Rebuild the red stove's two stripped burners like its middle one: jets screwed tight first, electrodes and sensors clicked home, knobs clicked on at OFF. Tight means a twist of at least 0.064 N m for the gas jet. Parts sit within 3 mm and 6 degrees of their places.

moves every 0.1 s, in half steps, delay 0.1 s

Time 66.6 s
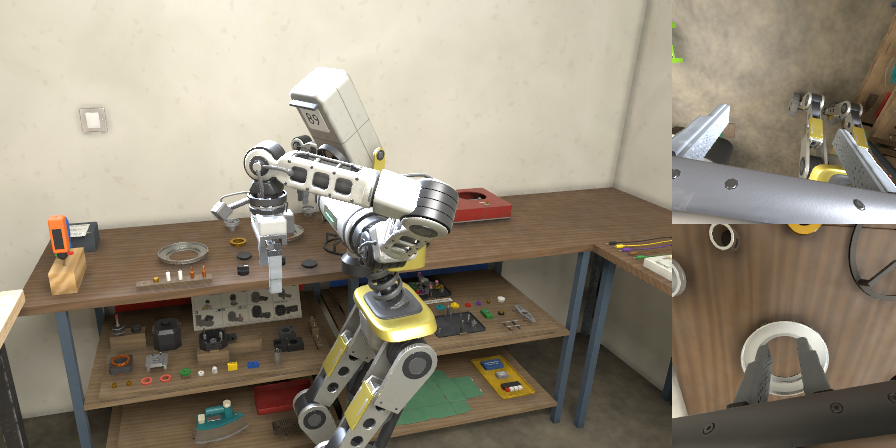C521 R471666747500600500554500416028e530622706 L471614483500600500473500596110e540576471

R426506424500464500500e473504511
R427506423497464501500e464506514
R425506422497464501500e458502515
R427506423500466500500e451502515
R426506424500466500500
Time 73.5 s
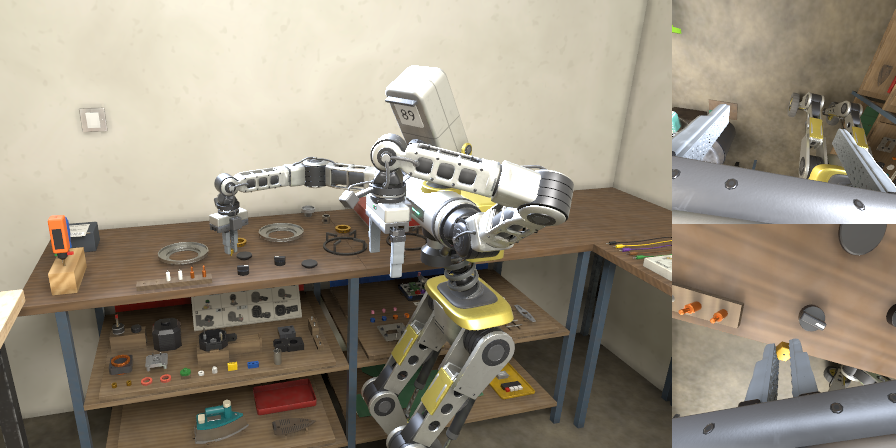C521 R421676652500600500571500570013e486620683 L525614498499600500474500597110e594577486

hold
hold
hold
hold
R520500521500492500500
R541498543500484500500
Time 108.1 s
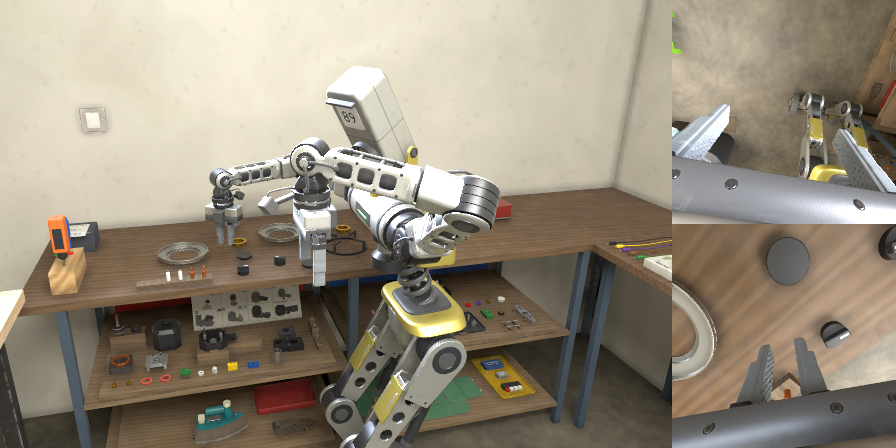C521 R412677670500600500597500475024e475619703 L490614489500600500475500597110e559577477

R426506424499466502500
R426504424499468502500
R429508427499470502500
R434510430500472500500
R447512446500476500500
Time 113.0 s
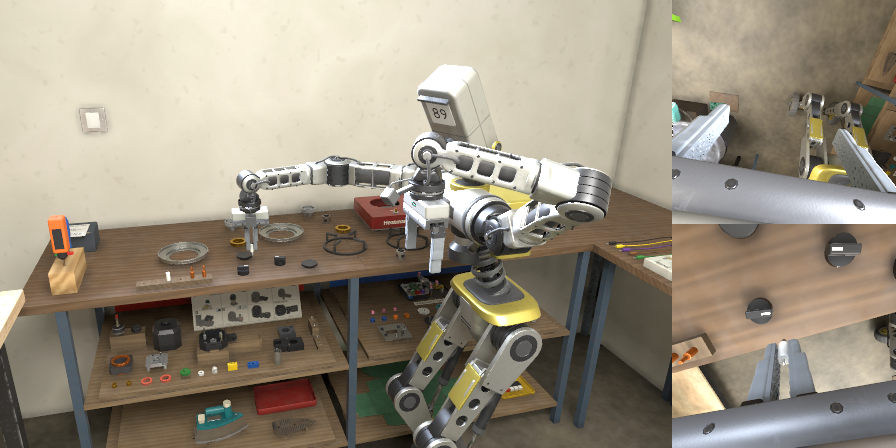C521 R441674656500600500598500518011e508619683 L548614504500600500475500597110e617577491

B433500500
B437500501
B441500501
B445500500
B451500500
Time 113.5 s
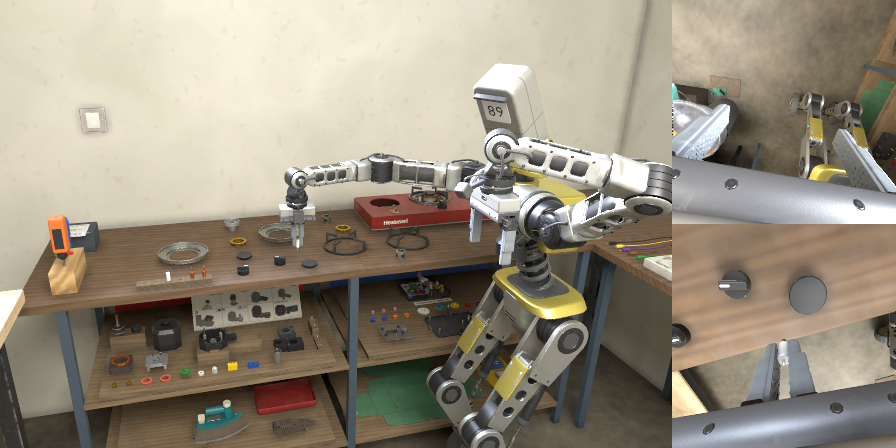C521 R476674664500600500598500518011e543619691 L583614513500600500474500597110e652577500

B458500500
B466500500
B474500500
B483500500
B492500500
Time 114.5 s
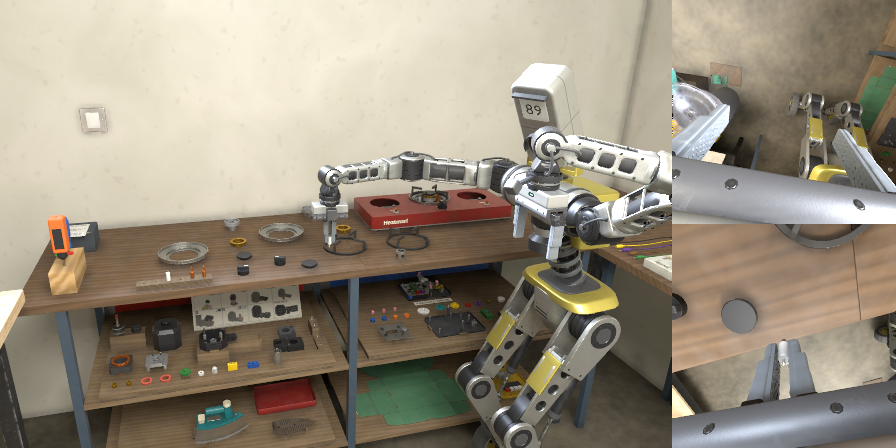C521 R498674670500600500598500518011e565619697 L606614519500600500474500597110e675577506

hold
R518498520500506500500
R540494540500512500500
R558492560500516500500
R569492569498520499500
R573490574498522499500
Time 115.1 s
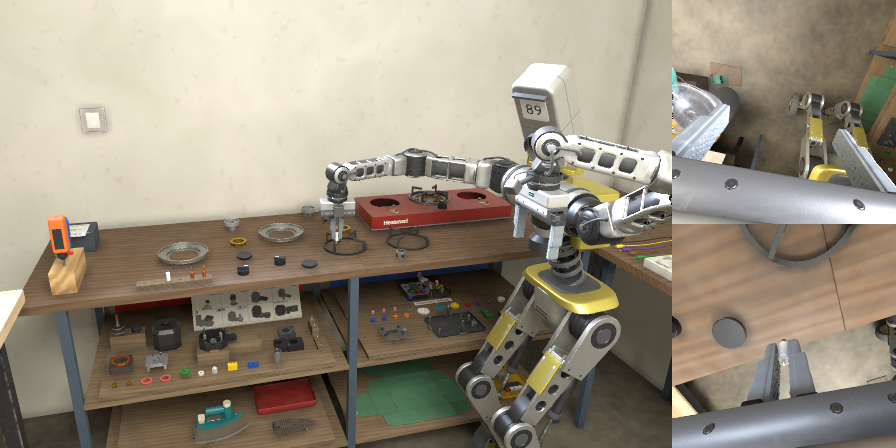C521 R506673678499600500599501511011e571618710 L606614519500600500474500597110e675577506

R573490577501522498500
R575490578501522498500
R576490577498522499500
R576490577498522499500
R574490576501522498500
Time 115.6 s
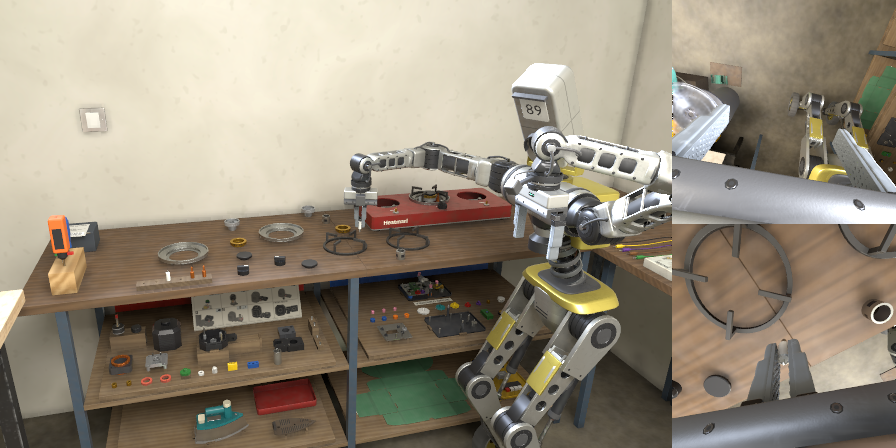C521 R526670698499600500599501490011e590618732 L606614519500600500474500597110e675577506

R573490577501522498500
R573490577501522498500
R574490576500522500500
R574490576500522500500
R574492576499520497500
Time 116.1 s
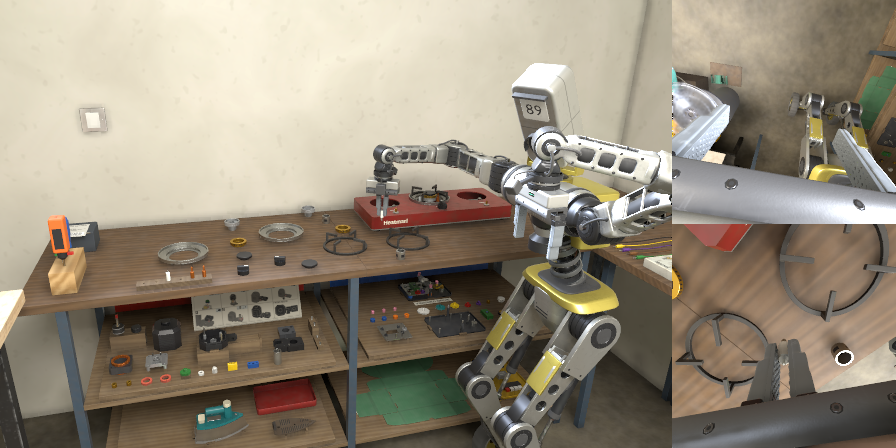C521 R547668719499600500595501469011e614620745 L606614519500600500474500597110e675577506

R574490576499520497500e585514515 Le500500500
R574490576500522500500e585520507
R573490577500522500500
R573492577501522498500
R574492576501522498500
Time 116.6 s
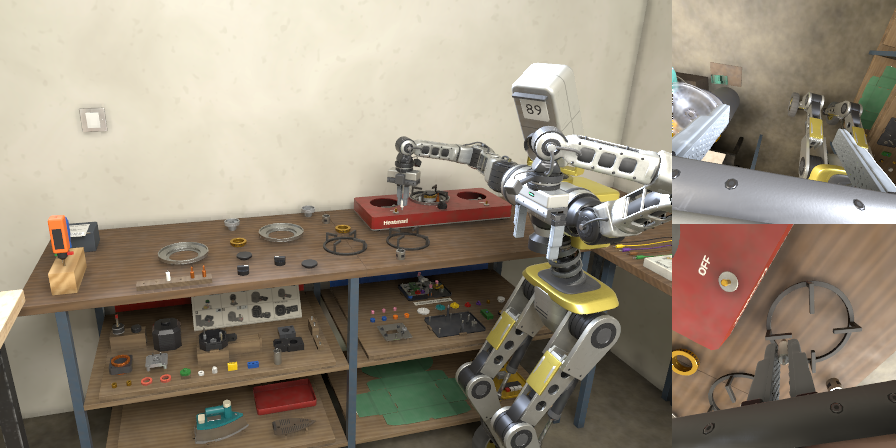C521 R567665740500600500587500451011e638623748 L606614519500600500474500597110e675577506

R574490576500522500500e574478491 Le502500501
R574490576500522500500e568468489
R574488576500522500500
R573490577500522500500e553478483
R573492577501522498500e549470482
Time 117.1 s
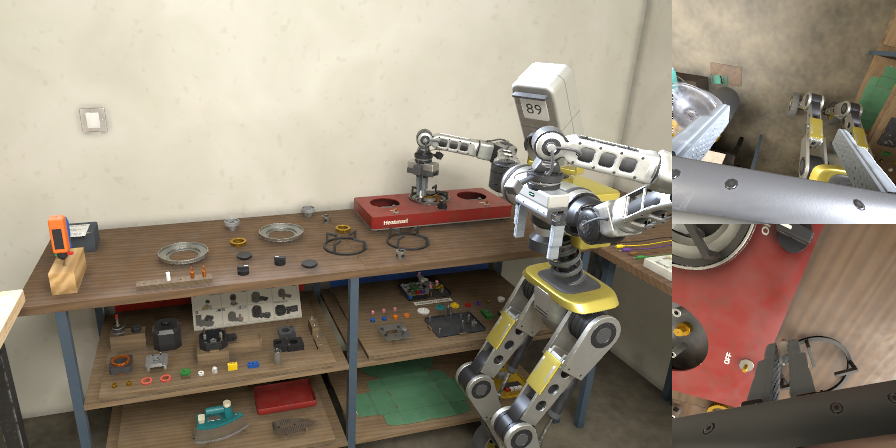C521 R588662760500600500575500434011e657619745 L606614519500600500474500597110e675576506

R574490576503522499500e540480484
R573492574502522501500e530496489
R574496576500522500500
R573498577500522500500
R575500578501522498500
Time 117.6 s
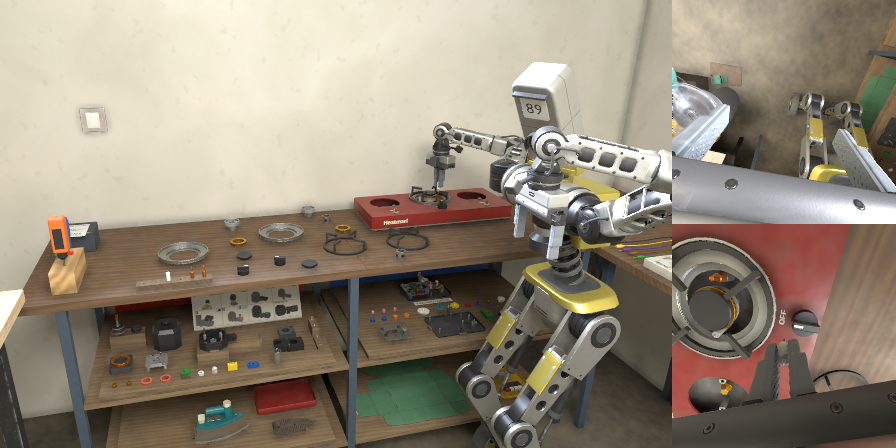C521 R608660781499600500559500420011e667615741 L606614519500600500474500597110e675576506

R574502576501522498500
R574508576501522498500e493504503
R571524573501520498500
R564540569500518500500
R557548561502518501500
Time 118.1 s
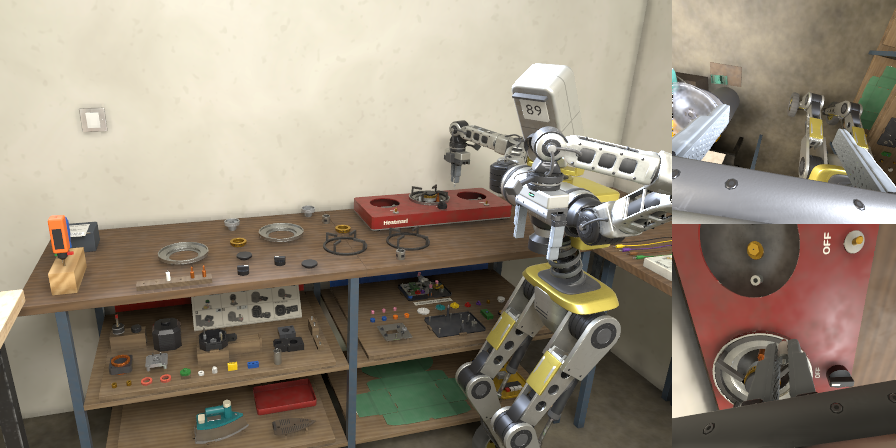C521 R628662802500600499542500409011e667615741 L606615519500600500474500597110e675577506

R548552550503514499500
R531550533501508498500
R513544516501504498500
R503526507
hold
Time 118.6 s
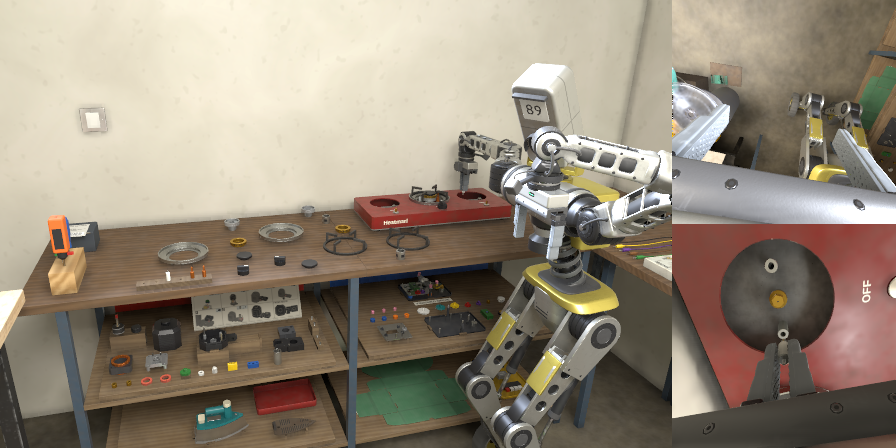C521 R639676813500600500531500405011e660620744 L606614519500600500474500597110e675577506

R498500499
hold
R500502500
R498508499
R497514498499500502500
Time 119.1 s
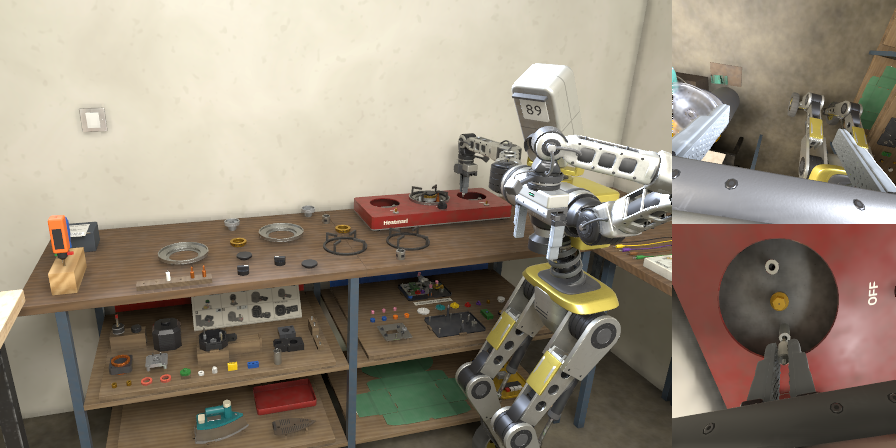C521 R640677813500600500531500405011e660621744 L606614519500600500474500597110e675577506

R498516499
R500516500
R500510500
hold
hold
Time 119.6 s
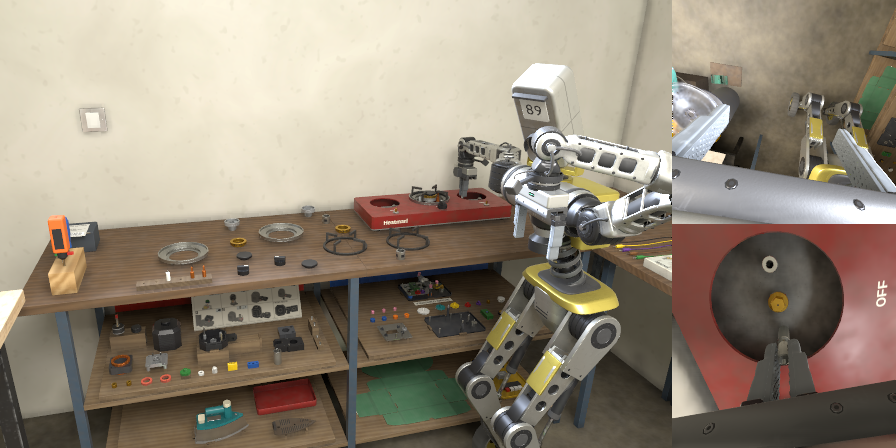C521 R639680813500600500531500405011e660623744 L606614519500600500474500597110e675577506

R500510500
R500520500
R500522500
R500520500
R500522500
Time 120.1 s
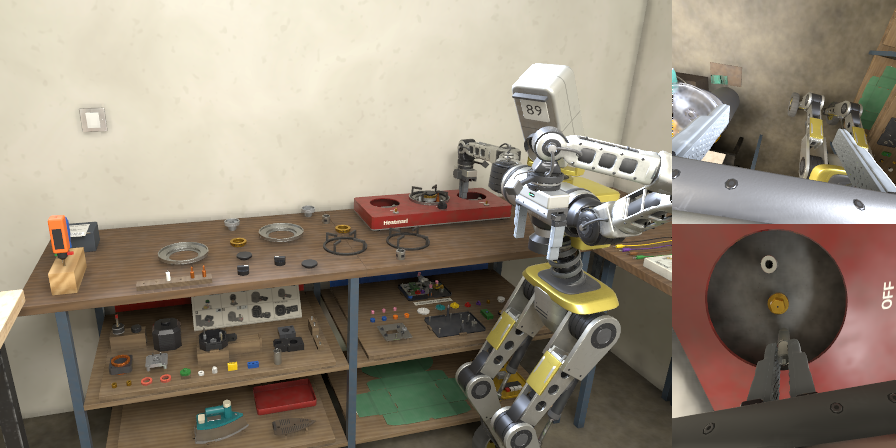C521 R639682813500600501531501405011e660624744 L606615519500600500474500597110e675577506

R500524500
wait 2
R500510500
R500500500
R498496499
hold
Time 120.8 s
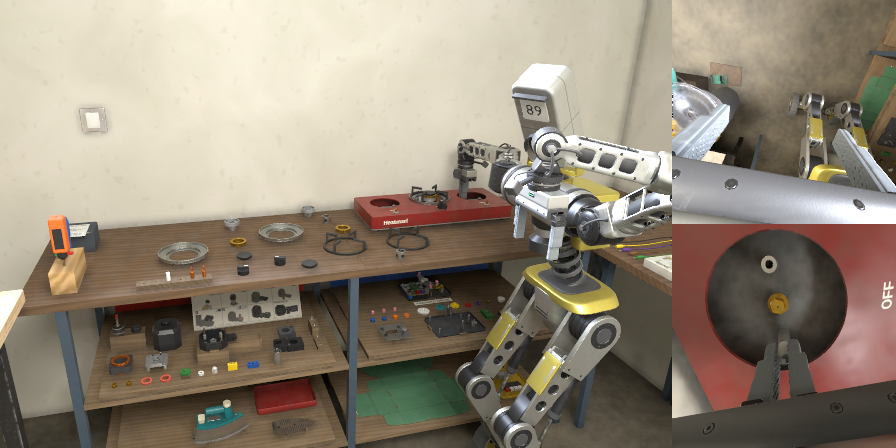C521 R639682813500600500531500405011e660623744 L606615519500600500474500597110e675577506

hold
hold
R498496499500500500512
hold
hold
hold
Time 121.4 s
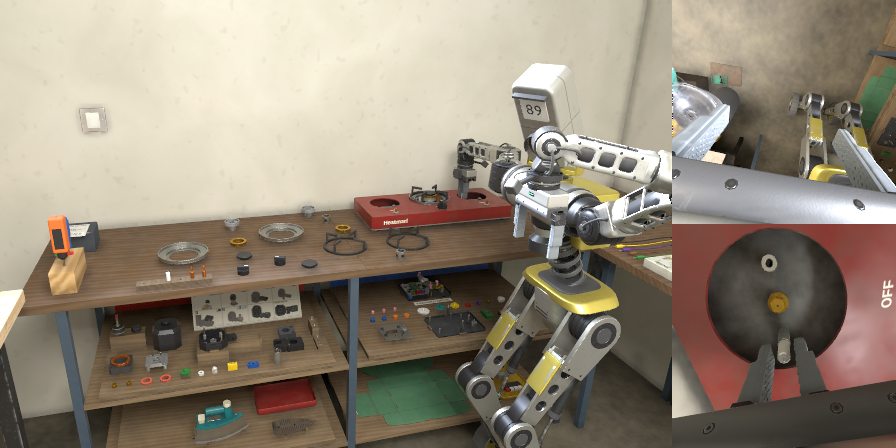C521 R639682813500600500531500405023e660623744 L606614519500600500474500597110e675577506

R502490501
R502470501e500494500
R500454500
R500446500
R501444498
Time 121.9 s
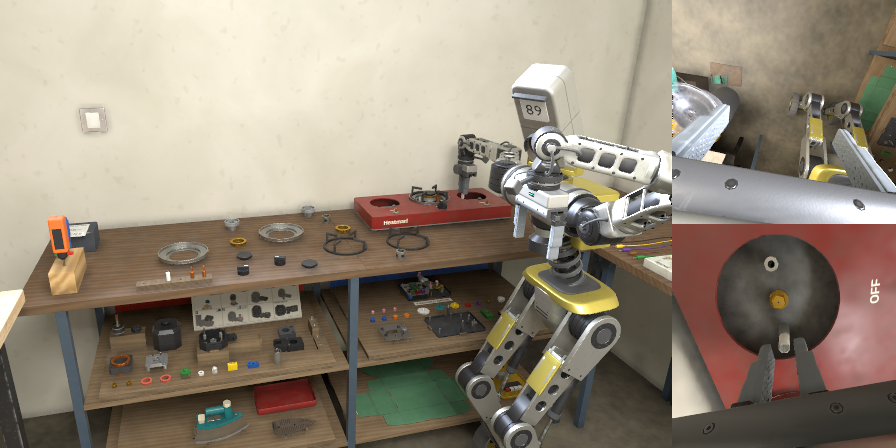C521 R639676813500600500531500405023e660621744 L606614519500600500474500597110e675577506

R500448500
R500462500
hold
R500498500
hold
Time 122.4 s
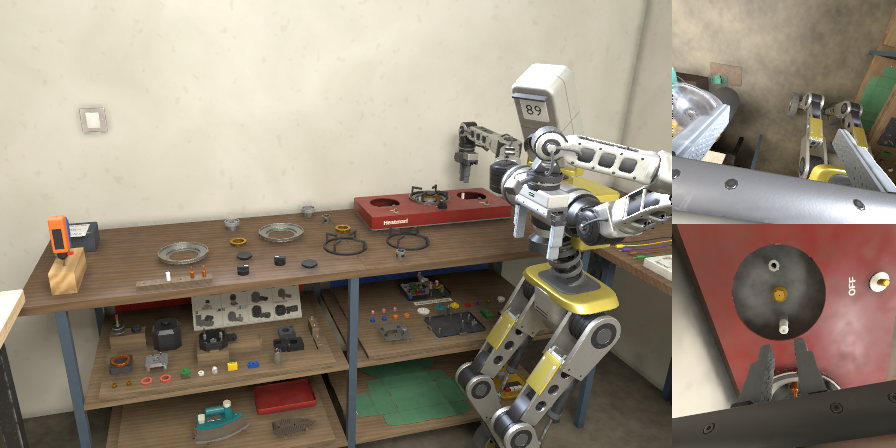C521 R639665813500600500531500405023e660615744 L606614519500600500474500597110e675577506

hold
B502500500
B508500500
B516500500
B524500500
B532500500
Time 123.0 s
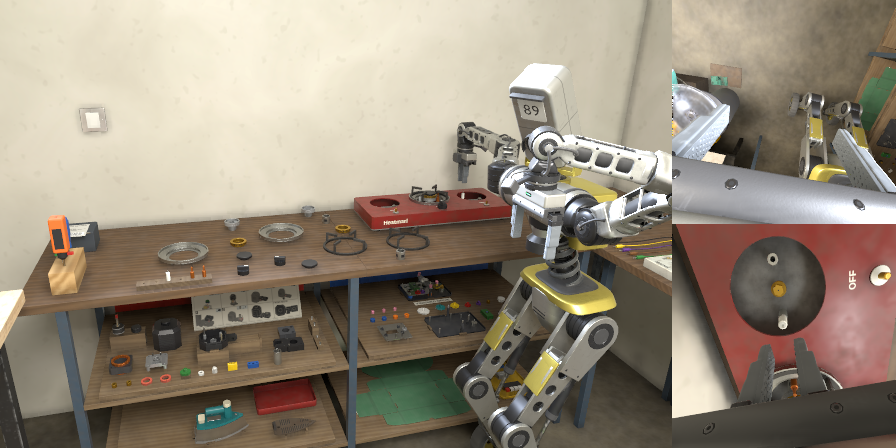C521 R636665812500600500531500405023e657615743 L603614518499600500474500597110e672577506

B540500500
B547500500
B552500500
B557500500
B562500500
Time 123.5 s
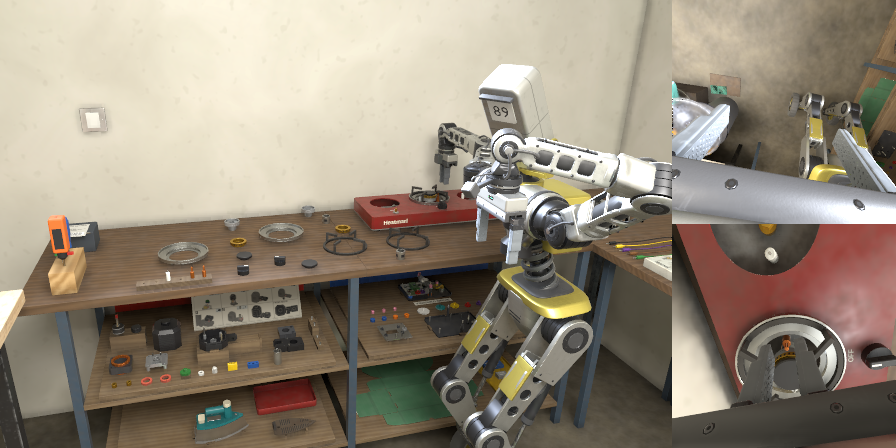C521 R614665807500600500531500405023e635615738 L581614513500600500474500597110e650577500

B565500500
B568500500
B570500500
B571500500
B570500501
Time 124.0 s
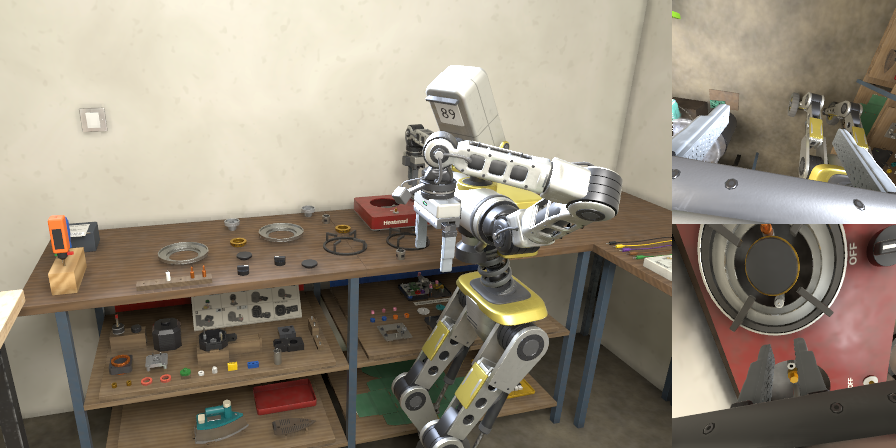C521 R579665798500600500531500405023e600615729 L546614504500600500474500597110e615577491

B568500501
B566500500
B563500500
B559500500
B554500500
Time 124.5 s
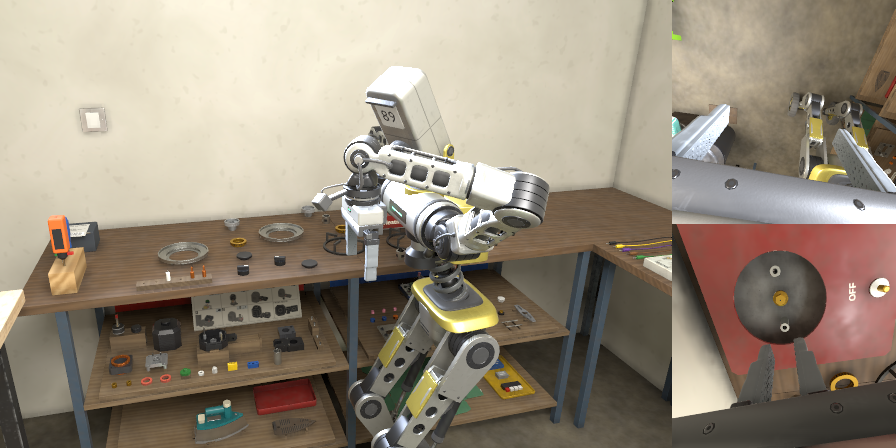C521 R543665788500600500531500405023e564615719 L510614494500600500474500597110e579577482

B548500500
B542500500
B535500500
B527500500
B518500500
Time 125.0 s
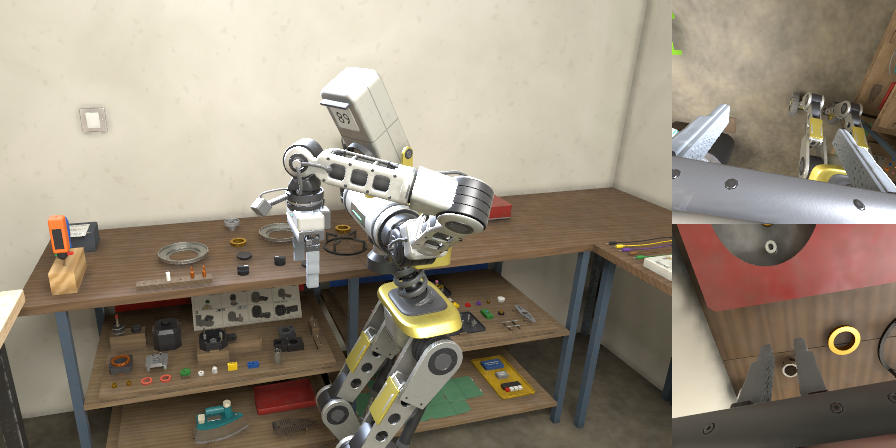C521 R518665782500600500531500405023e539615713 L486615488500600500474500597110e555577475

B510500500
hold
hold
R482500480500496500500
R461502458500492500500
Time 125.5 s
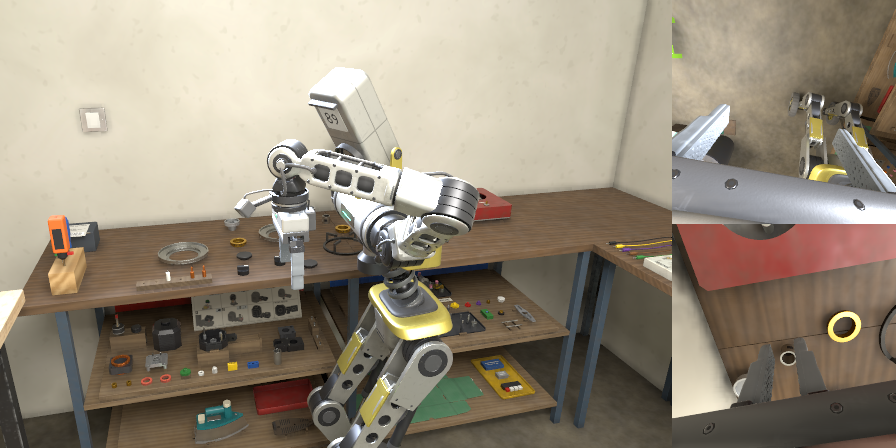C521 R513665781500600500531500405023e534615712 L481614487500600500474500597110e550577474

R442502440500488500500
R431502431500484500500
R426504424500484500500e520504492
R425504422497484501500e511508495
R424502421497484501500e504510498
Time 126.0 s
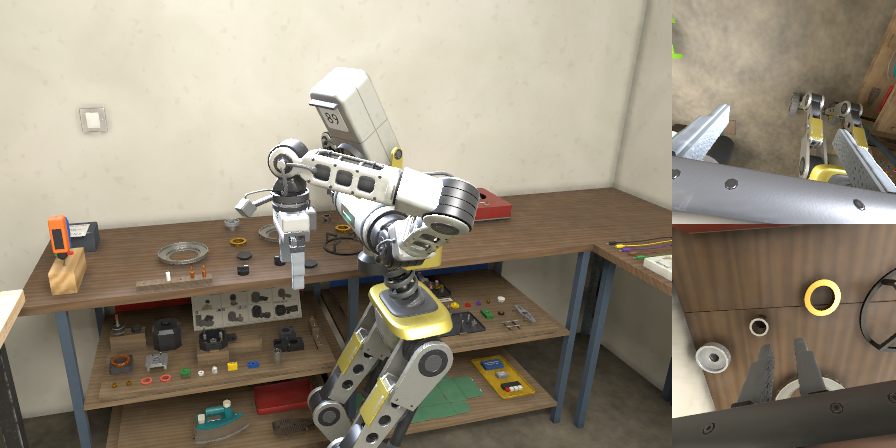C521 R498666765501600501542501409023e543616708 L481614487500600500474500597110e550577474

R424502421499484502500
R424504423500484500500
R424506423500482500500
R424506423497482501500e469504513
R425504422497484501500e466508513
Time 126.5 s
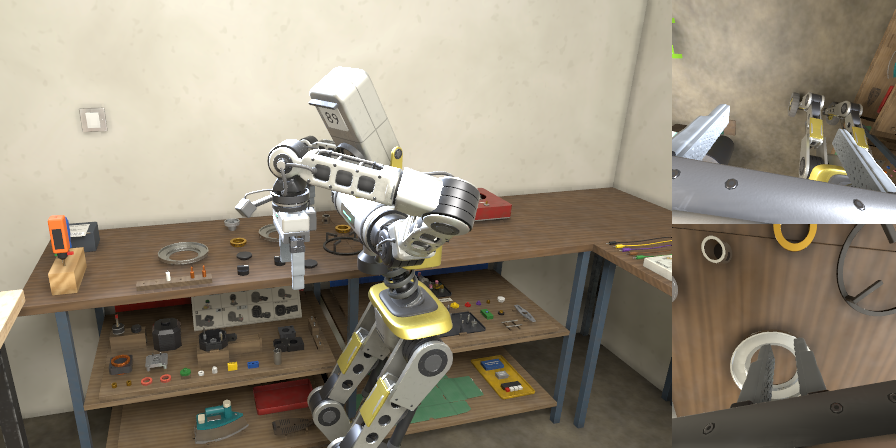C521 R477667744500600501556501417023e541616710 L481614487500600500474500597110e550577474

R425504422500484500500e461504514
R425506422500484500500e450502516
R424506423499484502500e443504516
R426508424499484502500e439502514
R426508424500484500500e429500512
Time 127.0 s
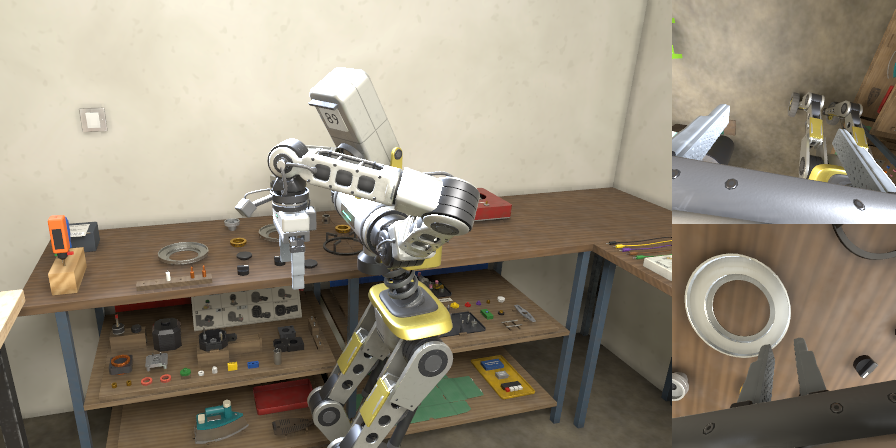C521 R457668722500600500568500427023e528617714 L481614487500600500474500597110e550577474

R425508422500484500500e426504509
R425508422500484500500e419506505
R426508424499484502500e415506500
R426510424497484501500
R424510423500484500500
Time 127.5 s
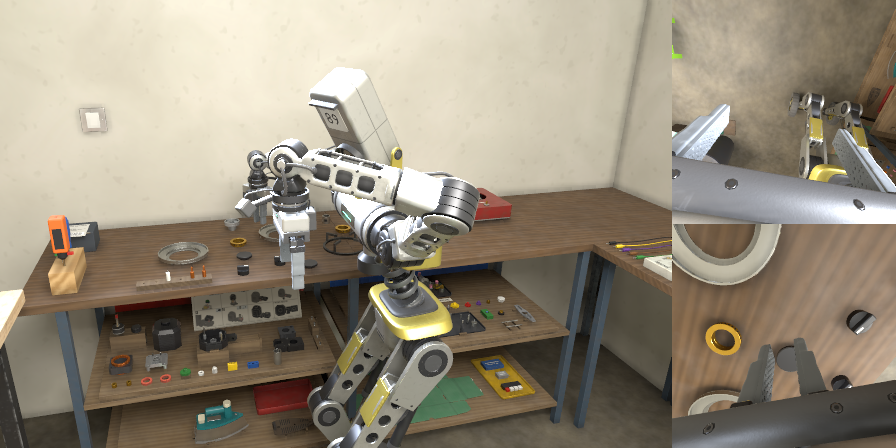C521 R436670701500600501578500438023e507618716 L481614487500600500474500597110e550577474

R425512422500484500500
R427512423499482502500
R426512424499482502500
R426512424500484500500
R427512423500484500500
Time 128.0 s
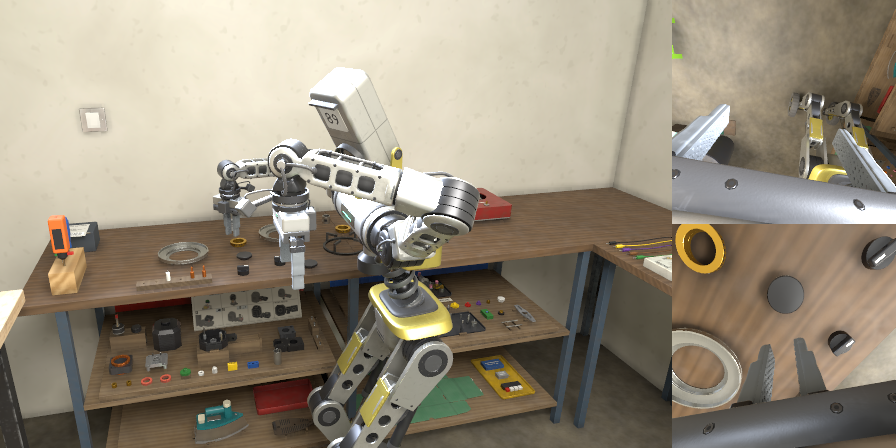C521 R416673680500600500587500451023e481621710 L481614487500600500474500597110e550577474

R426512424499484502500e417506448
R424512423499484502500e420502440
R424510423502484501500
R427512423502484501500
R429512424499484502500
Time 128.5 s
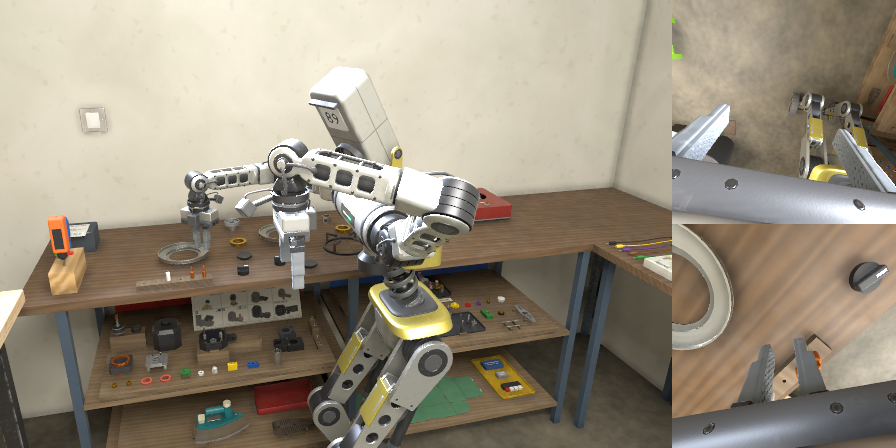C521 R395677659501600500594500465023e458623694 L481614487500600500474500597110e550577474

R429514427499484502500
R433514432500486500500
R447512446502488501500
R465508463501492503500
R481504482
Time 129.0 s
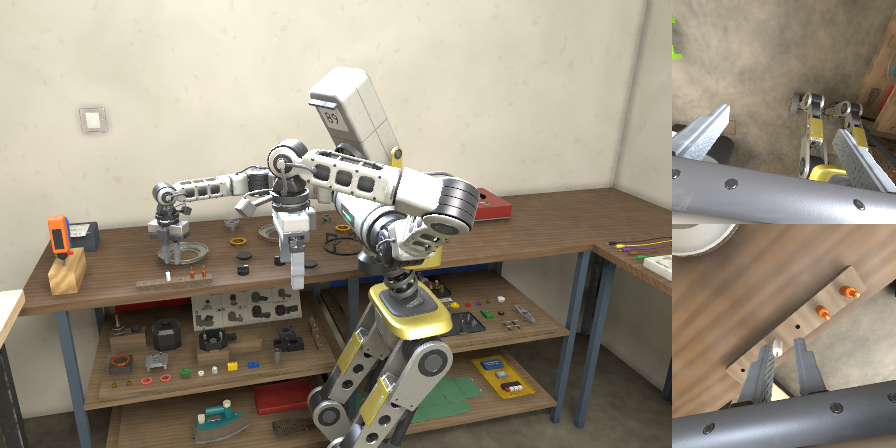C521 R377680641501600500598499478023e442625671 L481615486500600500474500597110e550577474

R493502495
hold
hold
hold
hold
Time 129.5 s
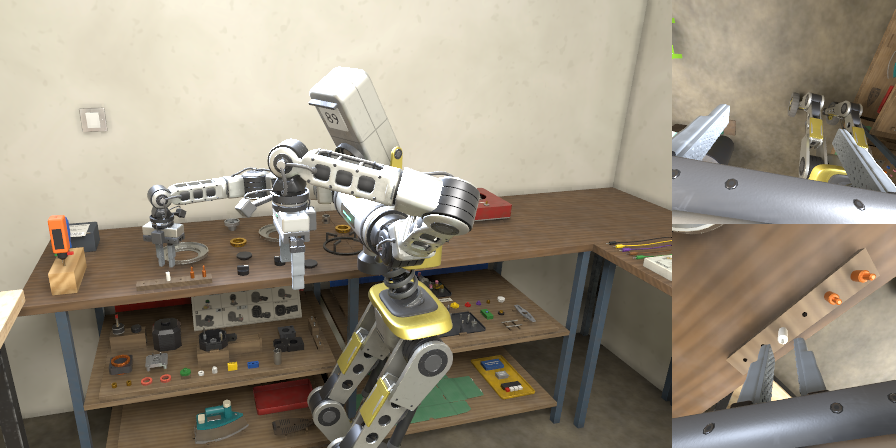C521 R375681638500600500598500480023e441625667 L481614487500600500474500597110e550577474

R499500502
R497500501
hold
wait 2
R500526500
R500548500
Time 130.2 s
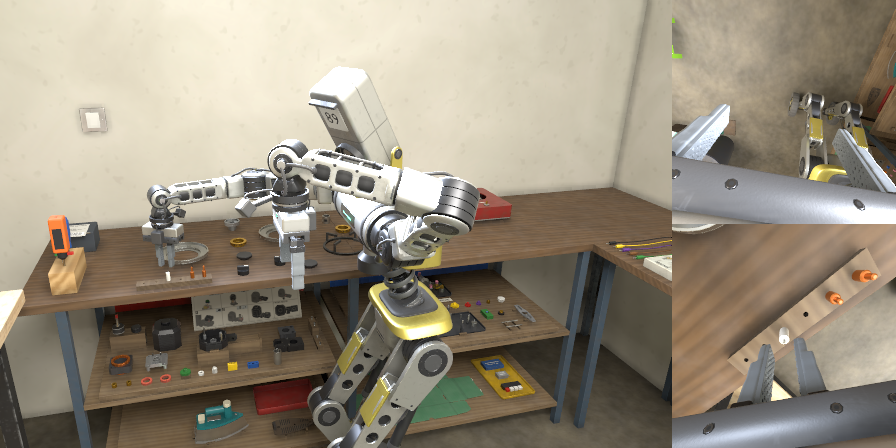C521 R374681638500600500598500479023e441625667 L481614487500600500474500597110e550577474

R498552499
R498538499
R500520500500498500500
hold
R500500500
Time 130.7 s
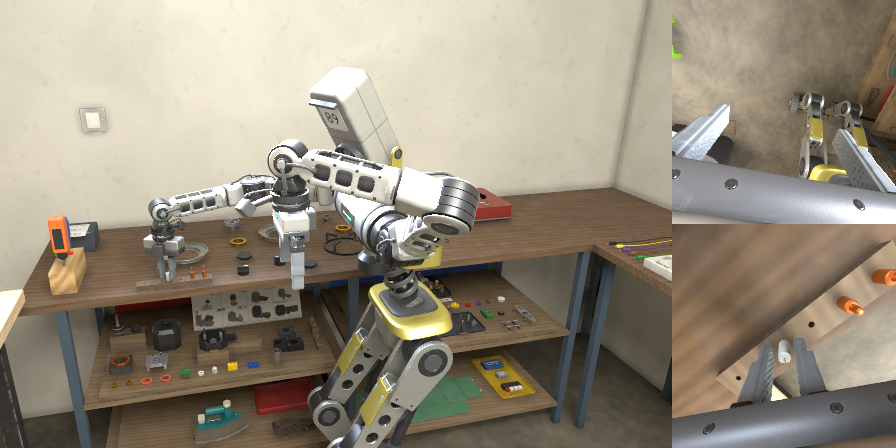C521 R374691638500600500598500480023e441630665 L481614487500600500474500597110e550577474

R500500500500500500478
hold
hold
hold
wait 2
R500480500
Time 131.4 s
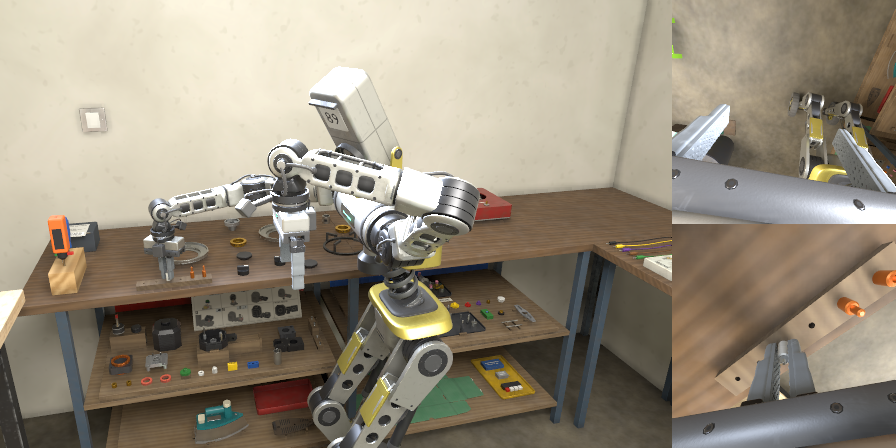C521 R374691638500600500598500480011e441630665 L481614487500600500474500597110e550577474

R500458500
R500444500
R500440500
R501442498
R501452498
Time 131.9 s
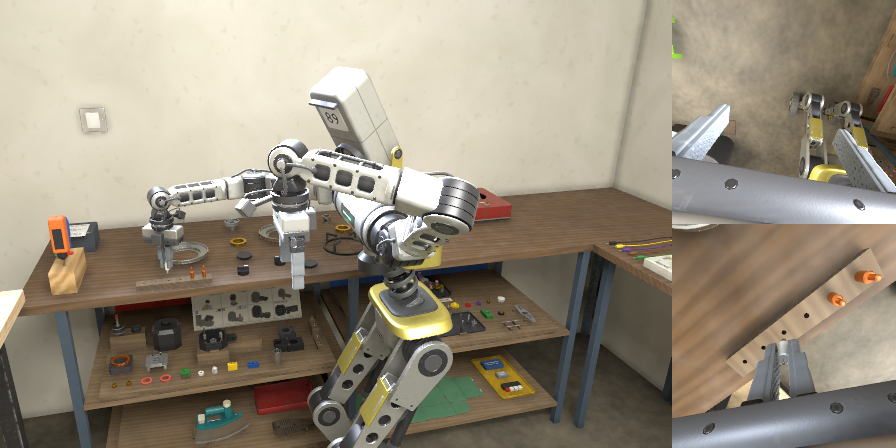C521 R374681638500600500598500480011e441625667 L481614487500600500474500597110e550577474

R500472500
hold
hold
hold
B497500500
B485500500
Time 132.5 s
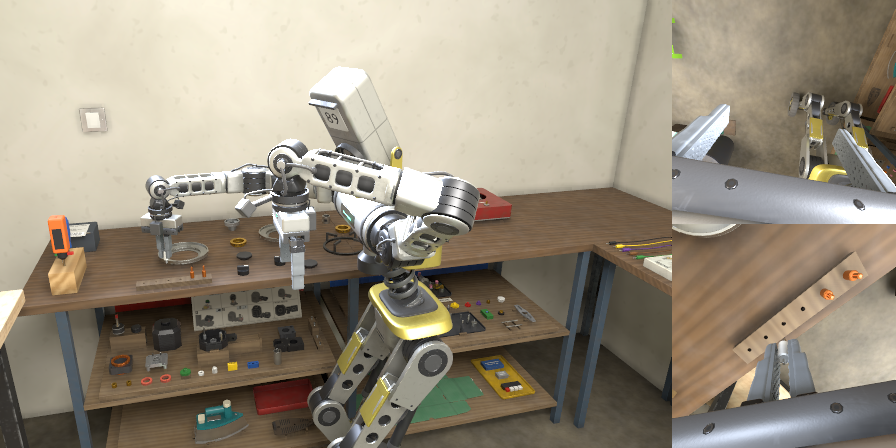C521 R374674638500600500598500480011e441622667 L481614487500600500474500597110e550577474

B468500501
B455500501
B449500501
B451500500
B459500500
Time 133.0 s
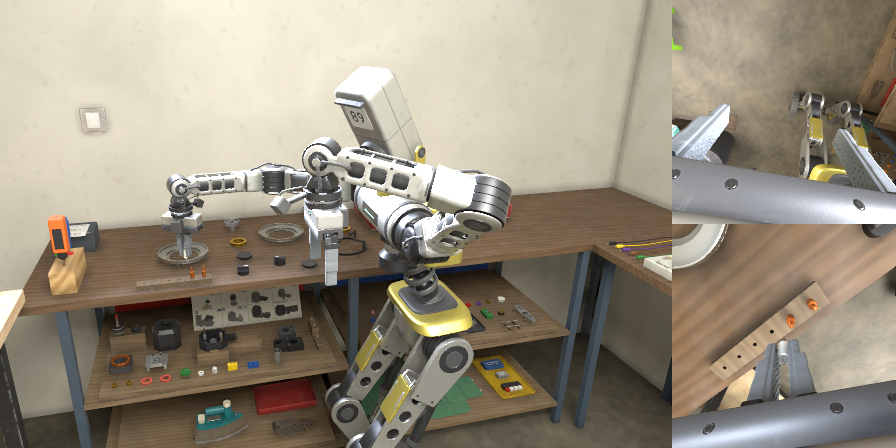C521 R391674642500600500598500481011e457622671 L498614491500600500474500597110e567577479

B474500501
B490500501
hold
hold
hold
